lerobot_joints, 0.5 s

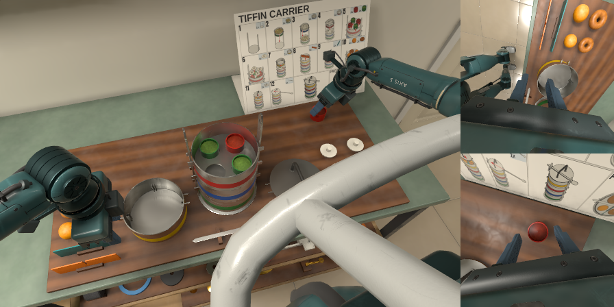R joints 82 46 -99 59 -84 57 -11, 622 -368 69, 28 12 -95, 38 -93 0, 66. L joints 122 56 -124 118 103 -76 -42, 397 247 195, 0 -1 -100, 99 -12 0, 36. Torso joints 455. Base. Camera 129 99 748, 52 -18 -83, -35 -94 -2
{"right_j1.pos": 82.2, "right_j2.pos": 46.1, "right_j3.pos": -99.2, "right_j4.pos": 59.1, "right_j5.pos": -83.6, "right_j6.pos": 57.0, "right_j7.pos": -10.6, "right_grip.pos": 60, "left_j1.pos": 122.3, "left_j2.pos": 56.3, "left_j3.pos": -124.3, "left_j4.pos": 118.2, "left_j5.pos": 102.7, "left_j6.pos": -75.8, "left_j7.pos": -41.9, "left_grip.pos": 33, "t1.pos": 454.7, "forward.pos": 0.0, "left.pos": 0.0, "turn_left.pos": 0.0}

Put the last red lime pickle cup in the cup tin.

{"right_j1.pos": 79.4, "right_j2.pos": 44.8, "right_j3.pos": -99.1, "right_j4.pos": 56.7, "right_j5.pos": -83.4, "right_j6.pos": 54.6, "right_j7.pos": -11.9, "right_grip.pos": 34, "left_j1.pos": 122.3, "left_j2.pos": 56.3, "left_j3.pos": -124.3, "left_j4.pos": 118.2, "left_j5.pos": 102.7, "left_j6.pos": -75.8, "left_j7.pos": -41.9, "left_grip.pos": 33, "t1.pos": 454.8, "forward.pos": -0.2, "left.pos": -0.2, "turn_left.pos": 0.0}
